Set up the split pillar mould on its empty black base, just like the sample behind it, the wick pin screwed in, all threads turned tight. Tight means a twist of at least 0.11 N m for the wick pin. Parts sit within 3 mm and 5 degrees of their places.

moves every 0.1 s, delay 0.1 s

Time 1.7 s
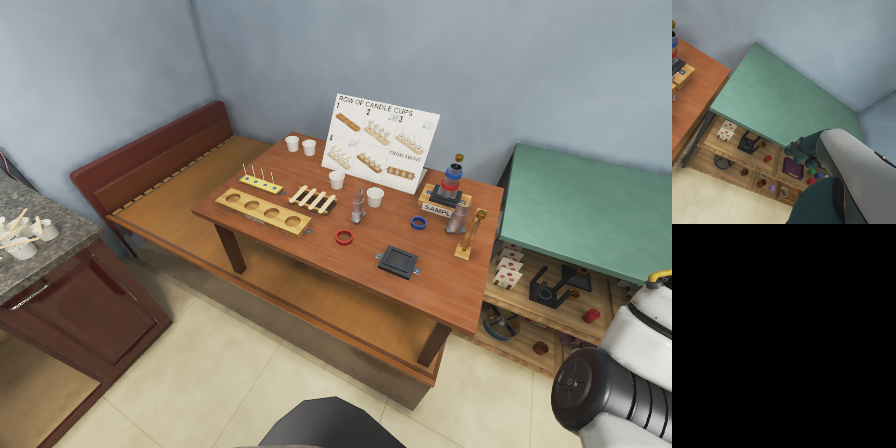C545 R628577319500600500563500577096t515488623i521606624m504606625r487607622l472604602e575591274 E539545

B509497533
B512496542
B514495551
B516495559
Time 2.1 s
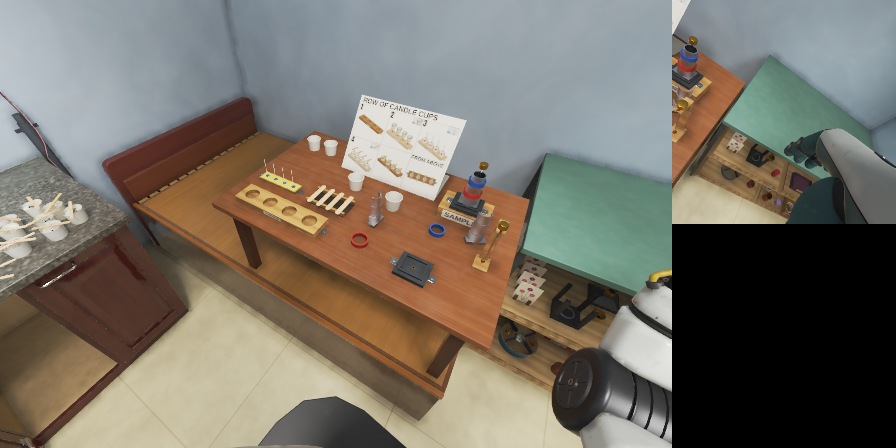C545 R628577319500600500563500577096t515488623i521606624m504606625r487607622l472604602e575591273 E539545

B518495566
B520495571
B522494577
B523494581
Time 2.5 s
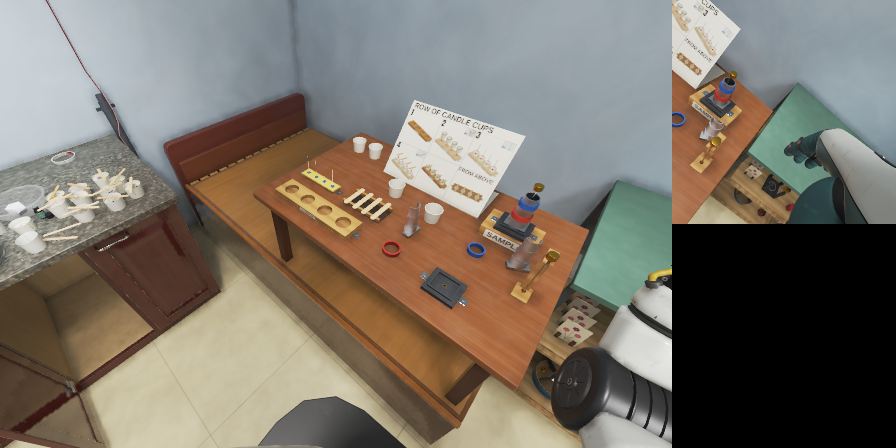C545 R628577320500600500563500577096t515488623i521606624m504606625r487607622l472604602e575591274 E539545

B523493584
B523493586
B524494586
B524494585
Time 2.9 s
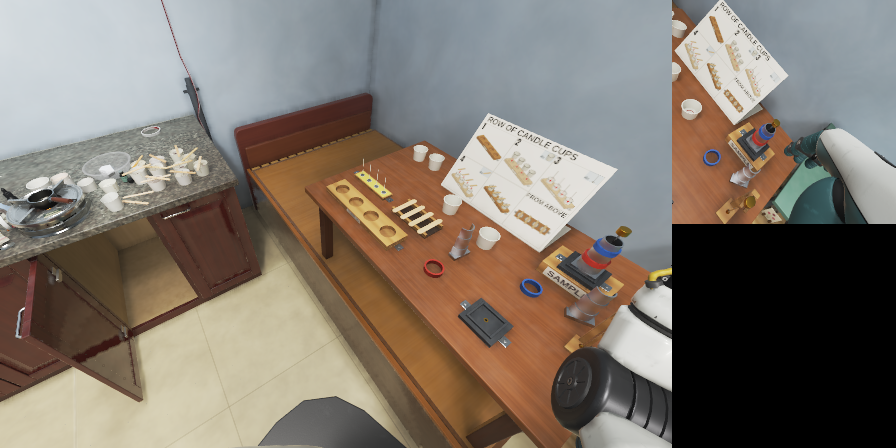C545 R628577319500600500563500577096t515488623i521606624m504606625r487607622l472604602e574591274 E539545

B523494582
B522494580
B521494577
B519494572
